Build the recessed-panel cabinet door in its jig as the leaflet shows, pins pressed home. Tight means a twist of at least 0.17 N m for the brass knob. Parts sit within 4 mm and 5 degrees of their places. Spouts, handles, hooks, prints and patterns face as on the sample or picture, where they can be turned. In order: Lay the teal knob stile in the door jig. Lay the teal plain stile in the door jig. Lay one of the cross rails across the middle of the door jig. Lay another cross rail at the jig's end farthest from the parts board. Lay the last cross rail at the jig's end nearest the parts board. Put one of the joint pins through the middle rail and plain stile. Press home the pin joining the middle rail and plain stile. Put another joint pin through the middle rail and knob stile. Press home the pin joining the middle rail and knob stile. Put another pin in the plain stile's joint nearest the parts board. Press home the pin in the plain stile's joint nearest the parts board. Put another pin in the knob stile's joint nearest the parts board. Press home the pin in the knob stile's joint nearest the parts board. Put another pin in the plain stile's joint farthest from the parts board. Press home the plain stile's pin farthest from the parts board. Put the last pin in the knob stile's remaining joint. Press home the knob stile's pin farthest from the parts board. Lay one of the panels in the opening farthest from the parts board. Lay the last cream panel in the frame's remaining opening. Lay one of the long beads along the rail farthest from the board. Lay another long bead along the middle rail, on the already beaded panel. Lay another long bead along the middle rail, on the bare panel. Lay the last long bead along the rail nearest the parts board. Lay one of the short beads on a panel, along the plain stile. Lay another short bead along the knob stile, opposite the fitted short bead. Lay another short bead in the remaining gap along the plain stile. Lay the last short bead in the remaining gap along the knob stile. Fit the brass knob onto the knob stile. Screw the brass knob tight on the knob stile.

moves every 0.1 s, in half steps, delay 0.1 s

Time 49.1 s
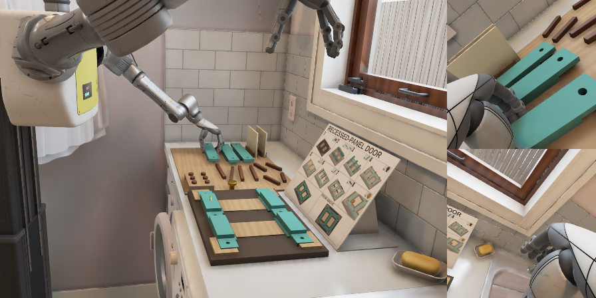C516 R543506460500600500600500495103t509490633i525612635m507613635r489613631e469493400 L496630692500600500401500483040t514478634i525422635m507422635r489422631e394535684

L499448488t505457484
L501430474t505457484
L507432450500504500500t505457484
L513446422500512500500t505457484e514464504
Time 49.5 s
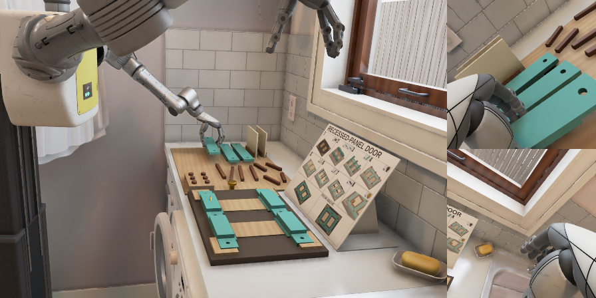C516 R543506460500600500600500495103t509490633i525612635m507613635r489613631e469493400 L496620690500600500401500483040t514478634i525422635m507422635r489422631e393527685

L517466403500520500500t505457484
L521484395500526500500t505457484
L520494393500530500500t505457484
L517498394497530501500t505457484
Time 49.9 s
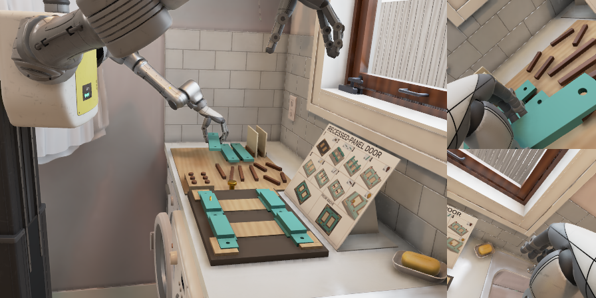C516 R543506460500600500600500495103t509490633i525612635m507613635r489613631e469494400 L500613670500600501400500497040t514478634i525422635m507422635r489422631e396524686

L517496394498530499500t505457484
L519496394500530500500t505457484
L520496393500532500500t505457484
L520496393498532499500t505457484
